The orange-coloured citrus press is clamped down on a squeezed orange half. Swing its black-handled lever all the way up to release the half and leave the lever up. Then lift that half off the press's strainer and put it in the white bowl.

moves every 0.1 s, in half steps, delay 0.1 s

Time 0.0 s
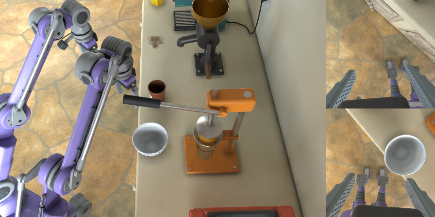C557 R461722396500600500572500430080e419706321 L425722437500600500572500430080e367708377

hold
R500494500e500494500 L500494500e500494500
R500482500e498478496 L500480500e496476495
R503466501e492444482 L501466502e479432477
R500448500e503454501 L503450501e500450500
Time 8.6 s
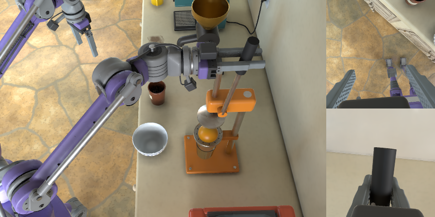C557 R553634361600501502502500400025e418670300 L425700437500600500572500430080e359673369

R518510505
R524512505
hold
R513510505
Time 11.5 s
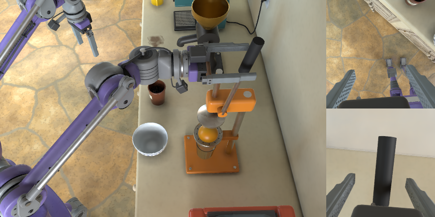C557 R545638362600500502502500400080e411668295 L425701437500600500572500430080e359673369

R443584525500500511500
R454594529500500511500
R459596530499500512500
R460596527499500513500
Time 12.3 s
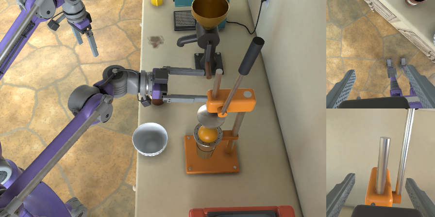C557 R523676373599515502502500400080e402666286 L425701437500600500572500430080e359673369

R483608510500500520500
R489610505500500520500
R496610500500500520500
R500610496499500522500
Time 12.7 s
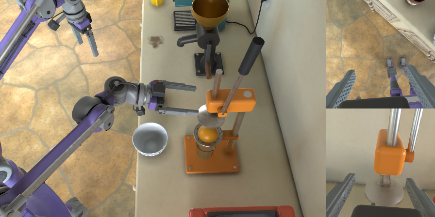C557 R519699375596527502502500400080e403666287 L425701437500600500572500430080e359673369

R505608491499500522500
R508604490499500522500
R510592489500500520500
R507570492500500515500
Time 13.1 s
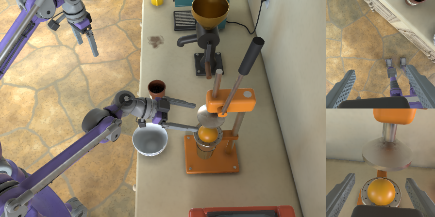C557 R520722373591542502502500400080e406667291 L425701437500600500572500430080e359673369

R504544494500500509500
R501520497500500504500
hold
hold
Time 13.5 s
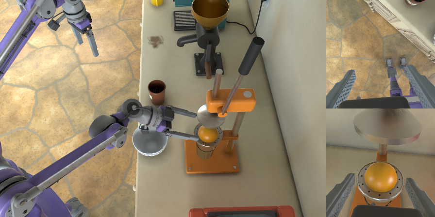C557 R521733372588548502502500400080e408667294 L425701437500600500572500430080e359673369

R520510500
R539522500
R551528501
R549528502
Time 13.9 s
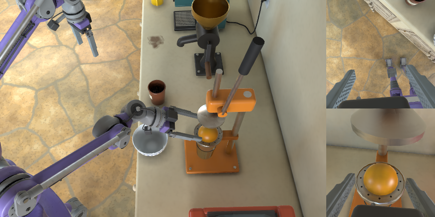C557 R525735372588548502502500400080e410668297 L425701437500600500572500430080e359673369

R544526500
R535520500
R522512499
R507504501
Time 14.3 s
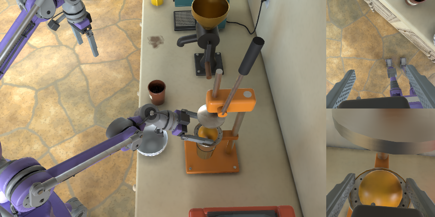C557 R535741372588548502502500400080e416670302 L425701437500600500572500430080e359673369

hold
R498500501500500500497
hold
R500500500
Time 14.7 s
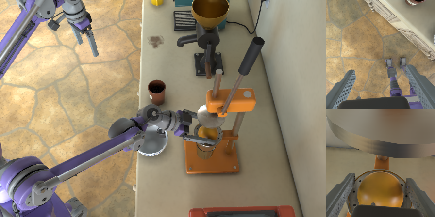C557 R536741372588548502502500400080e417670303 L425701437500600500572500430080e359673369

R500500500500500500497
hold
R500500500500500500497
hold
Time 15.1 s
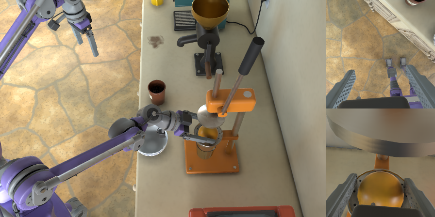C557 R536741372588548502502500400074e417670303 L425701437500600500572500430080e359673369

R500500500500500500497
hold
R500500500500500500497
hold
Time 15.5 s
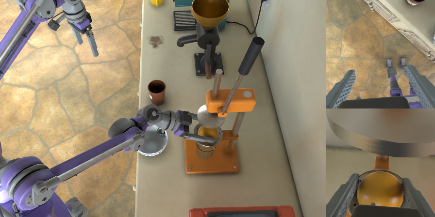C557 R536741372588548502502500400068e417670303 L425701437500600500572500430080e359673369

R500500500500500500497
hold
hold
R500500500500500500497
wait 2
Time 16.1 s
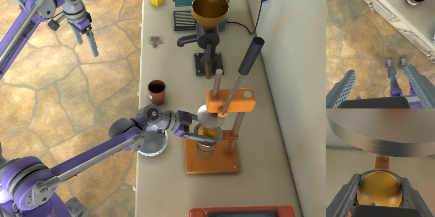C557 R536741372588548502502500400062e417670303 L425701437500600500572500430080e359673369

R493482499
R482468499499500503500
R461472500499500507500
R440482498499500512500
